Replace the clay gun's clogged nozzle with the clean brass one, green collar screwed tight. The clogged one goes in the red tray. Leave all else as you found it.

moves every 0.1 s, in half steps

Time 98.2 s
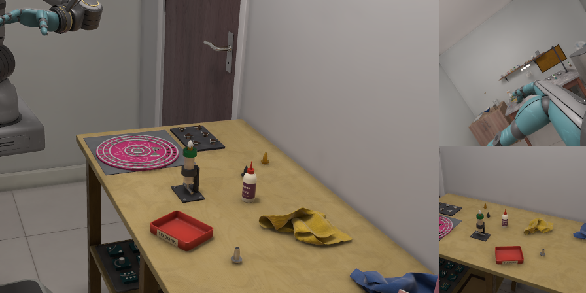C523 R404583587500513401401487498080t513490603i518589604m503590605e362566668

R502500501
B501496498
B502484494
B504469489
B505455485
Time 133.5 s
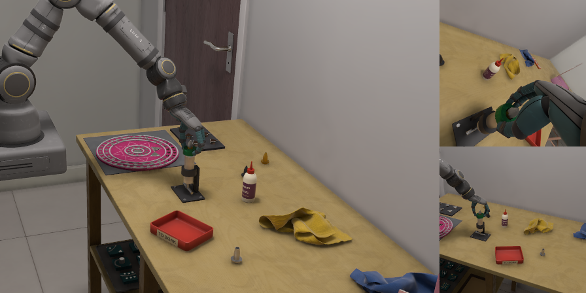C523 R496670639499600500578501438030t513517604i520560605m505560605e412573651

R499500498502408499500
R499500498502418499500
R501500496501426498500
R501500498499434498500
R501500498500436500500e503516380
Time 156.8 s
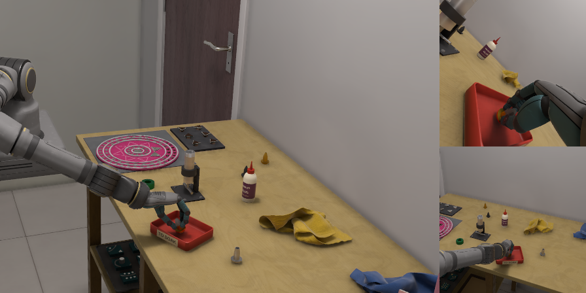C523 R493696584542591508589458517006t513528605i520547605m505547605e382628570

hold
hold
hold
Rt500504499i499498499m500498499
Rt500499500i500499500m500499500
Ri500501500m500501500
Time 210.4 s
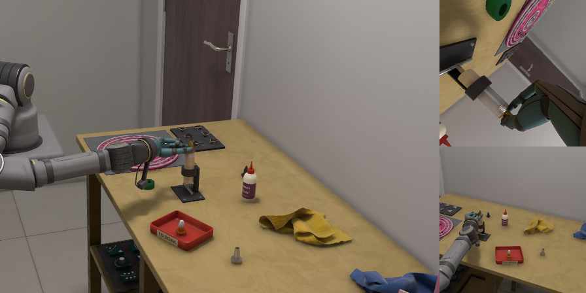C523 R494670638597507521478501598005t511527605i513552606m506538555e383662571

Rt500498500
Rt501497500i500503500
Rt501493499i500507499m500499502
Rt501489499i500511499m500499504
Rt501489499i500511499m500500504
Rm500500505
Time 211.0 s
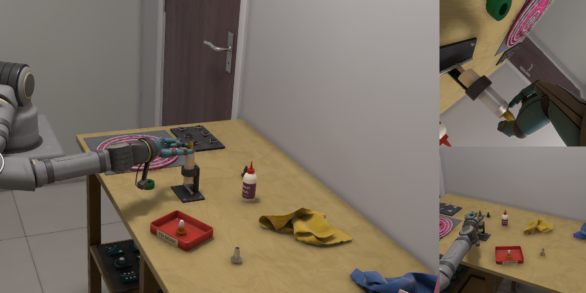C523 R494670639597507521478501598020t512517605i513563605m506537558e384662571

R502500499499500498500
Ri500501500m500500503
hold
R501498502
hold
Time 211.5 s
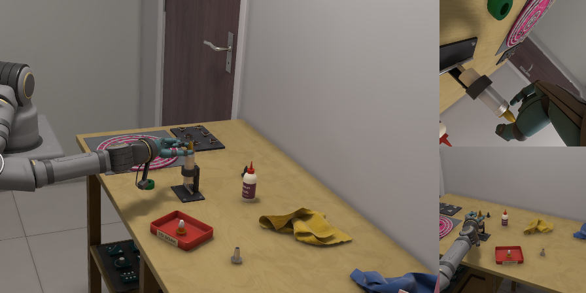C523 R494669638598506521478501598025t513513604i513566605m506537562e383663571

R501496502
R494496500499500504500
R480494495498500509500
R465492494497502518500
R450490494495506526500
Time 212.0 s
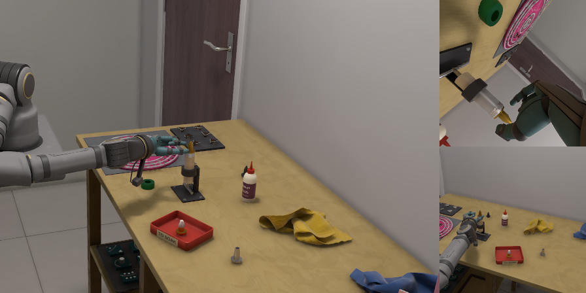C523 R491669638597512521479501598025t513513604i513566605m506537562e382658568

R447492497492508538500
R451498504492508544500
R460504507491508548500
R468506513493510548500
R472508512493510548500
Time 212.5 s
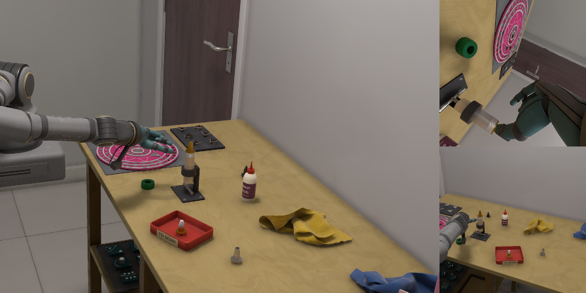C523 R481669638590542513485501599025t513513604i513566605m506537562e384626562

R475508514493510548500
R477510513494510550500
R479510514494510550500
R482512516496508549500
R482512516496508549500
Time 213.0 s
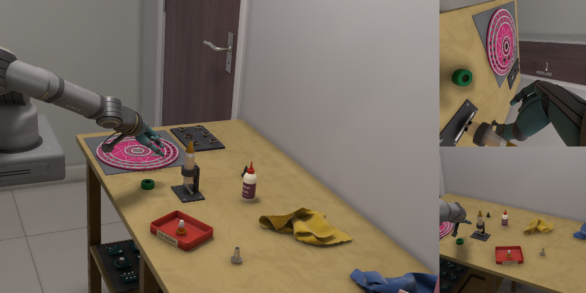C523 R476673641570571506491500600025t513513604i513566605m506537562e393600569

R481512514496508549500
R483514513496510549500e540438553
R483518513498510551500e544452550
R485520513500510550500
R485524513500508550500
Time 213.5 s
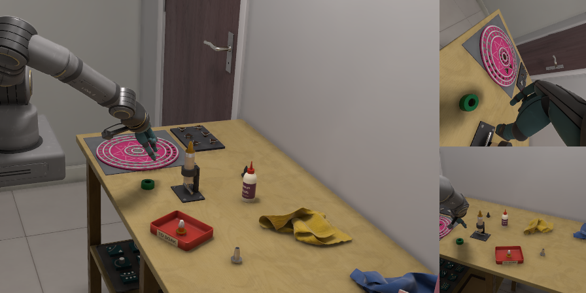C523 R471677643542591501498500600025t513513604i513566605m506537562e402589579

R486528510500508550500
R490538509500508550500
R494548508500510550500
R497556505500508544500
R501554502500506537500
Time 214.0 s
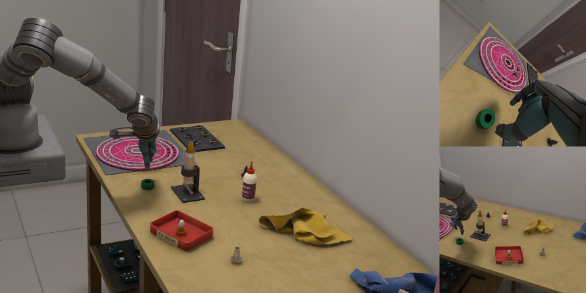C523 R468685645511599500504500600025t513513604i513566605m506537562e413590585

R500542500501504525500
R500526500500502515500
hold
hold
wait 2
Rm500500501
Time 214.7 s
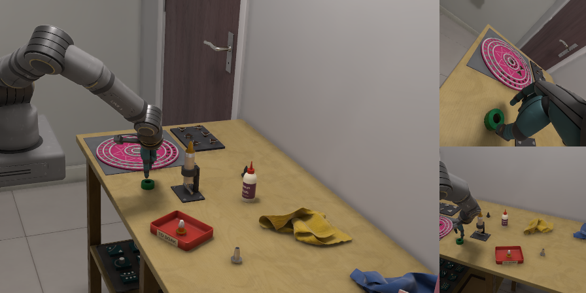C523 R468691645500600500505500600025t513513604i513566605m506537562e419594586

Rt500494501i501507501m499500510
Rt500486501i504513501m498512529
Rt500480499i505520499m499531538
Rt500483498i505514499m501549530
Rt500489498i504509498m501536514
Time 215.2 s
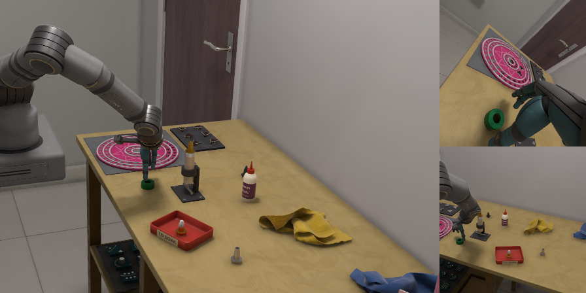C523 R468691645500600500505500600075t513493604i519587605m505574605e419594586

Rm501524502
hold
hold
Rm500502500
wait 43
R502486501500502500500t500504501i500499500m500499500
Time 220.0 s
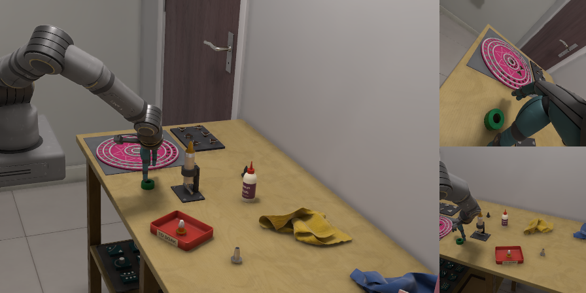C523 R468691645500600500505500600080t513489603i520587605m505589605e419594586

R504468501t500511501i500494500m500493500
R508438500500506500500t500516501i500489500m500488500
R516414497500508500500t500513500m500488500
R527394494500510500500t500512500i500491499m500488500
R543386492500510500500t500513500i500489500m500488500
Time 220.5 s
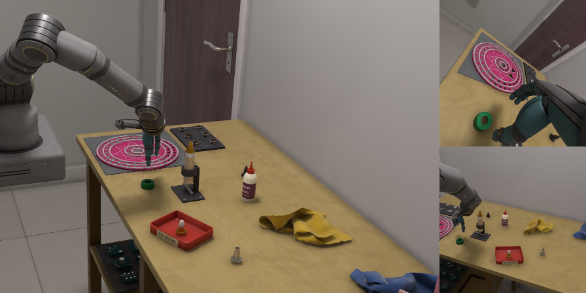C523 R470678645500600500509500600055t513507604i520574605m505575605e414587588

R561390488500512500500t500512500i500488500m500488500
R575396486500512500500t500505500i500489500m500488500
R587404483500512500500t500503500i500495500m501495500
R594418481501512502500t500499500i500499500m501500500
R592454481501512502500t500505499i500498499m500498499
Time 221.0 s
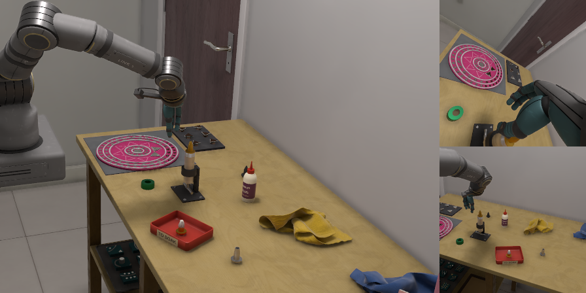C523 R485657641500600500517500598032t513517605i520561605m506562605e414583593

R583496484500514500500t500501500i500498500m500498500
R557526488t500504500i500498500m500497500
R531536493499508498500t501510498i499495499m500495499
R512526497t500503500i500499500m500498500
Rt500497500i500501500m500501500
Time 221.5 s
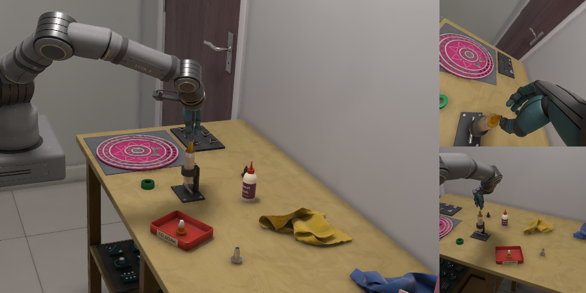C523 R496659639500600500524500597020t513524604i519557605m505558605e421588594

hold
R500502500
hold
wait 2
R500508500t500501500m500499500
R500516500t500504500i500499500m500498500
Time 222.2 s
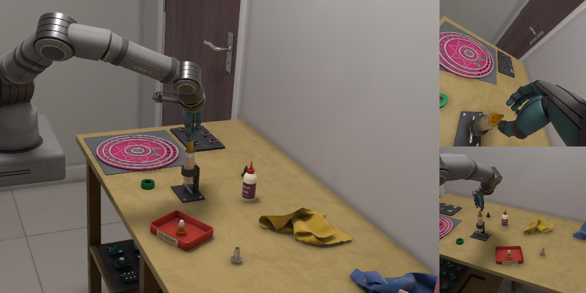C523 R496660639500600500524500597027t513519604i520559605m506559605e421589593

R500530500t500501500m500499500
R500536500t500505499i500498500m500498499
R501534502t500499500i500500501m500501500
R501526502t500498501
R501516502i500501500m500501501
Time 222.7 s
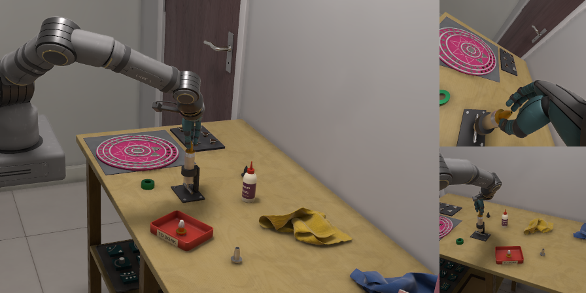C523 R496666639500600500524500597024t513521604i520558606m506559605e423591593

hold
hold
hold
hold
Rt500506500i500496500m500495500
hold
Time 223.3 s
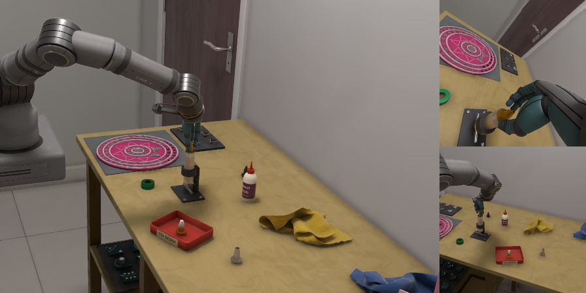C523 R496667639500600500524500597024t513521605i520558605m506558606e423591592

Rt500506500i500496500m500494500
Rt500505500i500495500m500494500
Rt500505500m500494500
Rt500506500i500495500m500494500
Rt500501500i500495500m500494500
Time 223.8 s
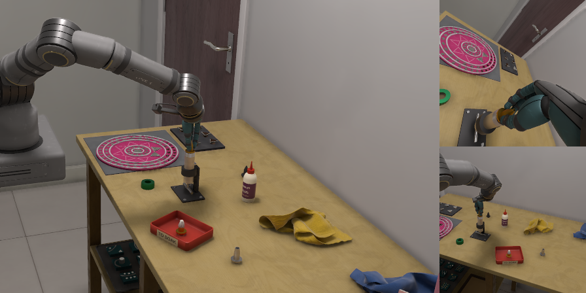C523 R496667639500600500524500597009t513528605i520550605m506549606e423591592

Ri500495500m500500499
R502500499t500507498i500499499m500497498
Rt501516495i499497498m499494497
Rt501519494i499495498m499492497
Rt501516495i499494498
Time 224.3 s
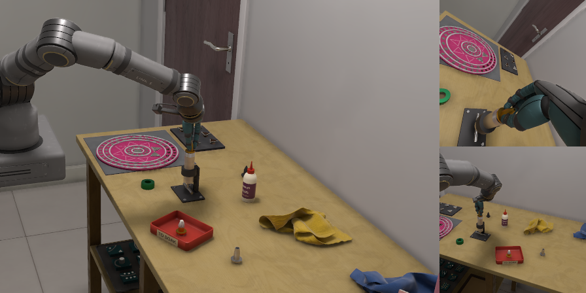C523 R496667639500600500524500597005t513530605i520550605m505547606e423592592

Ri499493498
R501498502
hold
hold
R500498500
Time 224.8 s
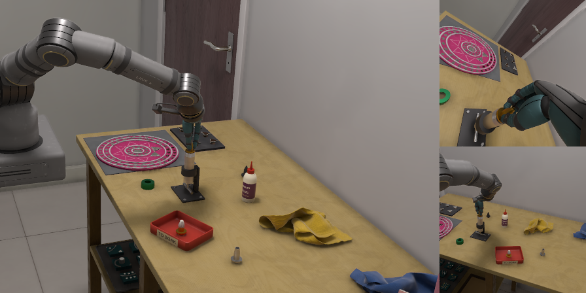C523 R496667639500600500524500597005t513530605i521550606m505547606e423591592

hold
R500494500
R501488502
R501482502i498492497
R500478500
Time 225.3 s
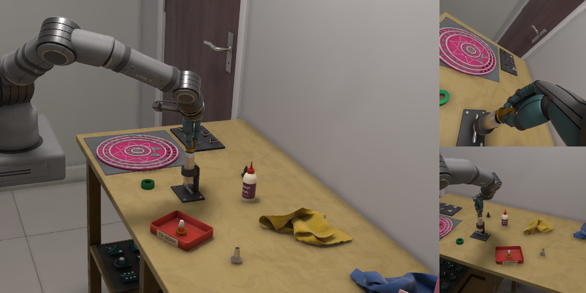C523 R496665639500600500524500597005t513530605i521550605m505547606e423591593

hold
R500490500
hold
hold
hold
R502506499
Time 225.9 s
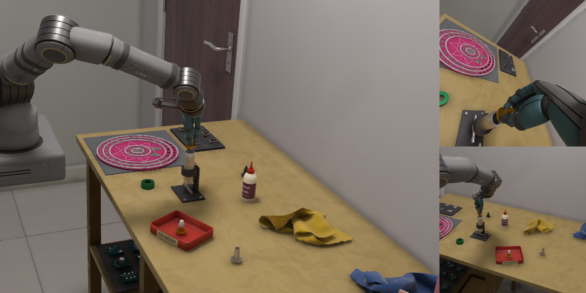C523 R496664639500600500524500597005t513530605i520549605m505547606e422590593

R501514498
R501520498
R502520499
R500518500
R500516500
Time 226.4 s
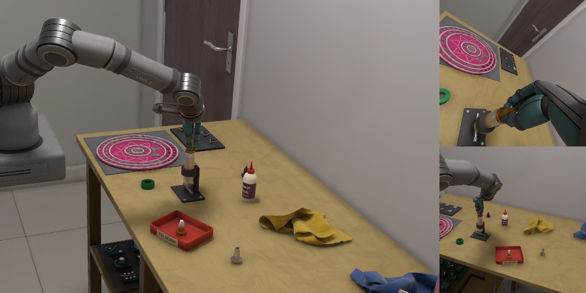C523 R496667639500600500524500597005t513530605i520549605m505547606e423591592

R500512500
hold
Rt500517494i498491497
Rt501519492i498490496m500492496
Rt501520492m500491496
hold
Rt500518494i497491497m500493497
R500508500t500516494i497492497m499494497
R500512500t500515495
R500514500t499514495i498493497m500495498
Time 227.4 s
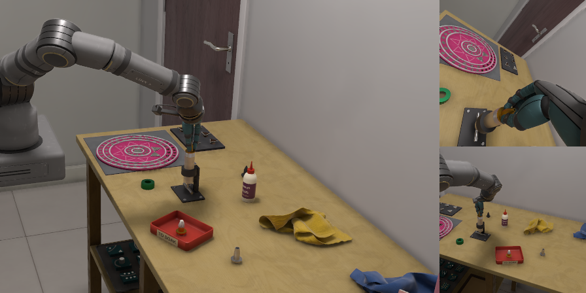C523 R496668639501600500524500597005t513530605i520549605m505547605e423592592

Rt500513495
Rt500513496i499494498m500496499
Rt500512496
R500510500m500497499
Ri499493498
hold
Rt501509497i499495498m500498499
Rt500503500i499499500m500499500
Rt500499500i500501500m500501500
R500508500t500499500i500502500m500502500
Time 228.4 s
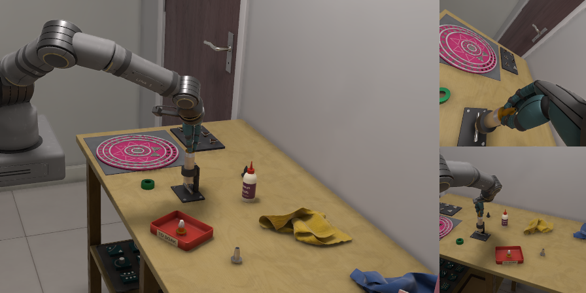C523 R496669639500600500524500597006t511528605i520549605m505546605e424592592

Rt500498499i500503500m500503500
Rt501498500i500504501m500504501
Rt501494500i500508501m500509501
Rt502488500i500516501m500516501
Rt502482499i501523500m500523500
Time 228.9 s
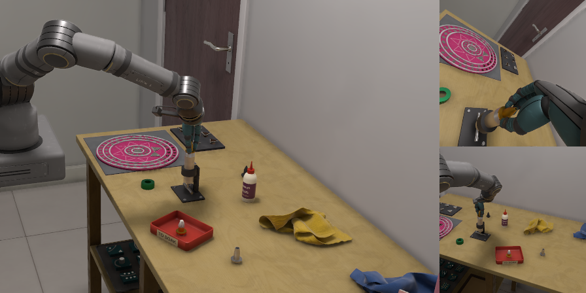C523 R496669639500600500524500597019t512522605i520556605m505553604e424592592

Rt501485499i500521499m500527499
Rt500491500i500508500m500515500
Ri500499500m500502500
Rt500499500i500496501m500495501
hold
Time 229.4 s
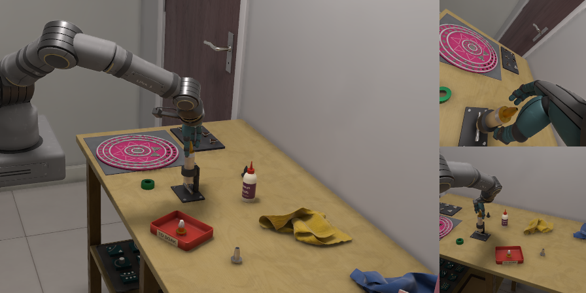C523 R496670639500600500524500597053t513507605i520572605m505574604e424593592

R500498500
R500486500
R500470500500498500500
R500440500500496500500
R494416502500492500500
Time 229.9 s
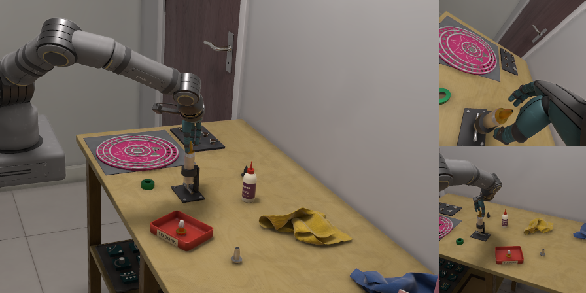C523 R496665639500600500523500597050t513508604i520570605m505571605e423591593

R476412505500488500500
R453432511500486500500
R436488515501486502500
R429544514501488502500
R427586515501488502500
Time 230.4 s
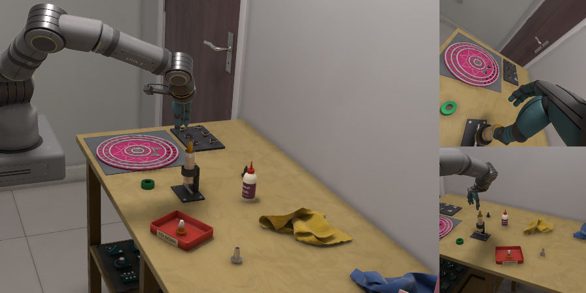C523 R487657641500600500515500599050t513508604i520570605m505571605e416584593

R429604514500490500500
R430610516500490500500
R429612514500492500500
R436610515500492500500
R443602512500492500500
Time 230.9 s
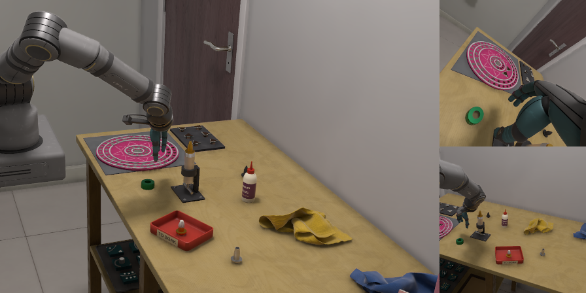C523 R473679644500600500509500600050t513508604i520570605m505571605e416588588

R461584509
R478562504
R490534503
R498516501
hold
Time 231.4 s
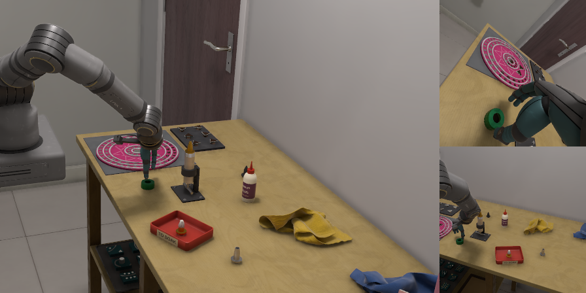C523 R468691645500600500506500600050t513508604i520570605m505571605e419594586

hold
hold
R501508502
R499518502
R499534502
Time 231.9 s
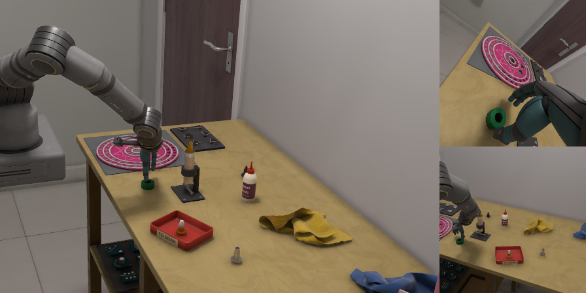C523 R468693645500600500506500600050t513508604i520570605m505571605e420594586

R501544502
R501542502
R501532502
hold
R502508499
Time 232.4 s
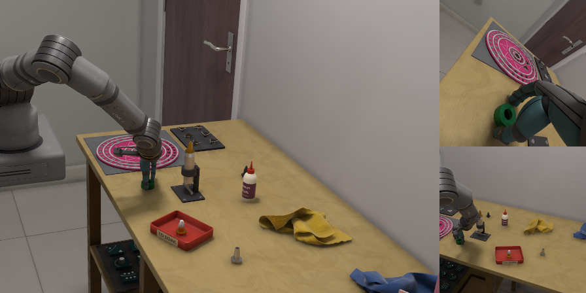C523 R468700645500600500506500600050t513508604i520570605m505571605e423599586

hold
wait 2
Rt500503500i500497500m500497500
Rt500505500i500495500m500495500
Rt500505500i500495500
Rt500505500i500495500m500495500
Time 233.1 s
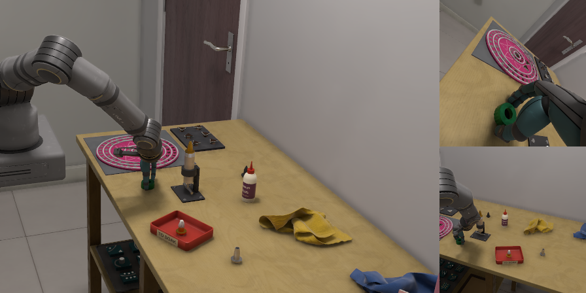C523 R468700645500600500506500600042t513512604i520566605m505567605e423599586

Rt500504500i500495500m500495500
Rt500504500i500495500m500495500
Rt500504500i500495500m500495500
Rt500499500i500499500m500496500
Rt499500500i500499500m501500500
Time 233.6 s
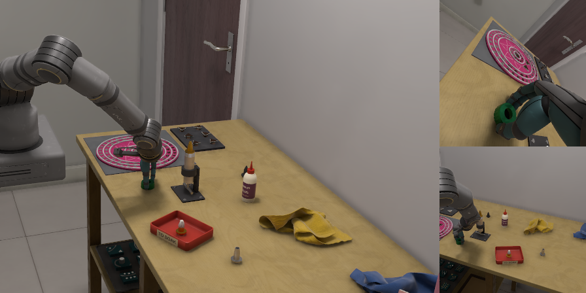C523 R468700645500600500506500600034t513514604i520561606m505560605e423599586

Rt500506499i500497499m500499499
Rt501513498i499494499m500497499
Rt501511498
R500498500m500496499
R500494500t501509499i500494499
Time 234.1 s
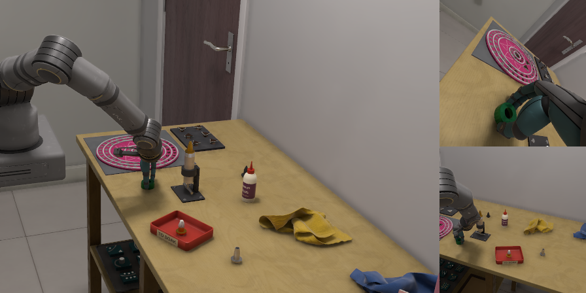C523 R468700645500600500506500600031t513516604i520561606m505561605e423599586

R500486500
R501476502
R501466502
R500460500
R500458500
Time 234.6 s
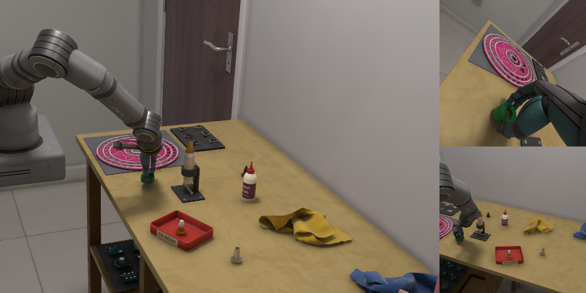C523 R468694645500600500506500600031t513516604i521561606m505560605e421596586

R500468500
hold
hold
hold
hold
R502486499501494502500
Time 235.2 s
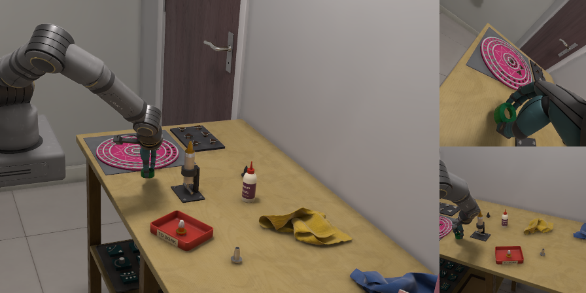C523 R468691645500600500506500600031t513516604i521561606m505560605e419594586

R502468499500490500500
R506436498500480500500
R512408499500470500500
R526386495500462500500
R541378492500456500500t502511498i499493498m500495499
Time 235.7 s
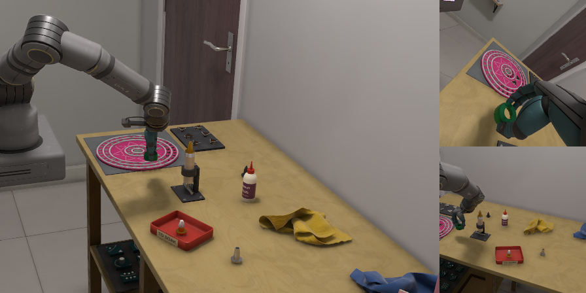C523 R470678645500600500491500600031t513516604i521561606m505560605e417589588

R561382488500454500500t502512498
R578390483501454502500t502514497i499492498m500494498
R594406481501454502500
R602424479500454500500
R596462480500456500500
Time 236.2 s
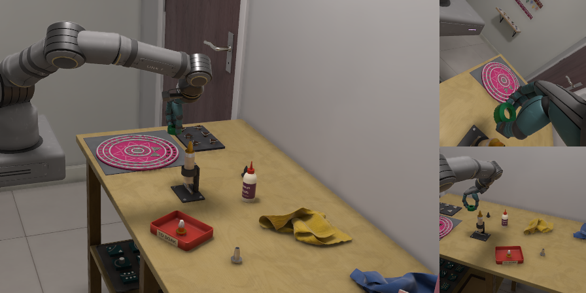C523 R487655641500600501456500590031t514516604i521560605m506559605e426593594

R582496482498458501500
R555526488498466501500
R530538495498476501500
R512532499
hold
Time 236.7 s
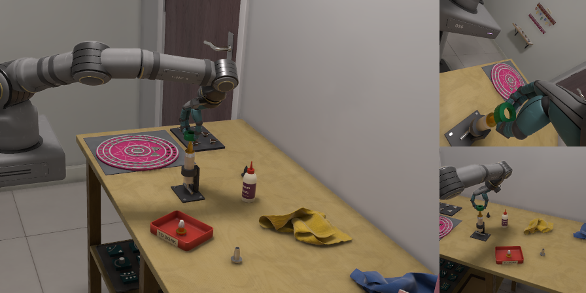C523 R496659639500600500440499580031t514516604i521560605m506559605e438605604

hold
hold
hold
R498510501
R498522501
R498536501
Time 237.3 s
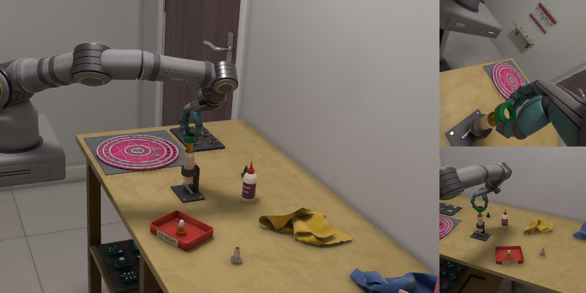C523 R496661639500600500440500580031t514516604i521560605m506559605e439606604

R498544501
R498540501
R500530500
R501522502
R501518502
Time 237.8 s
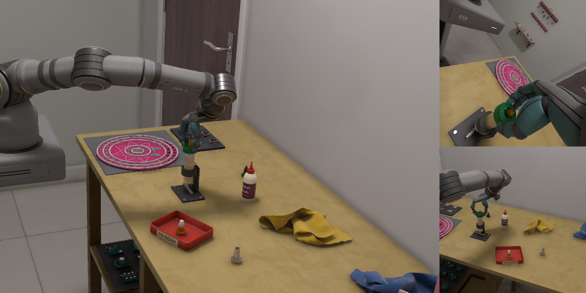C523 R496668639500600500440500580031t514516604i521560605m506559605e439609603

hold
R500506500
hold
hold
R499502498500510500500t500516497
R499502496500526500500i498491499
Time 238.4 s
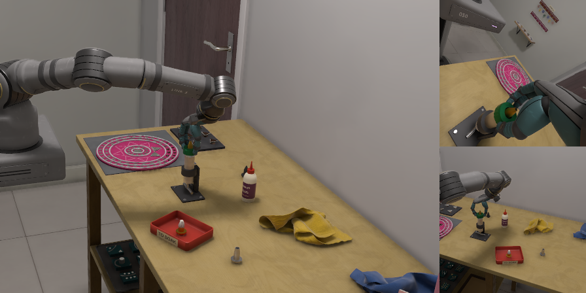C523 R496669639500600500441500581031t514516604i521560605m506559604e439609603

R499502496500550500500e470478455
R499502498500576500500t502516496i499491498
R501502498500604500500
R500502500500626500500
R500502500500640500500
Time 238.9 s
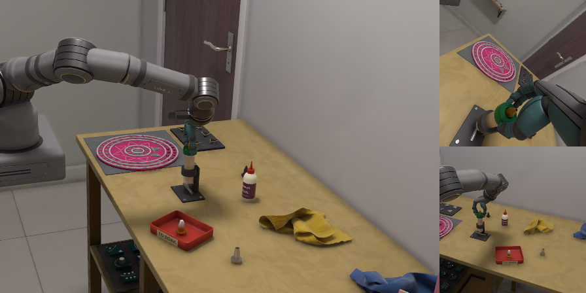C523 R496669639500600499491501600030t512516604i521560605m506560605e430600593

R498502501502646499500
R498504501502648499500
R498504501502644499500
R498504499502622499500t504517497m499494499
R498502499500600500500
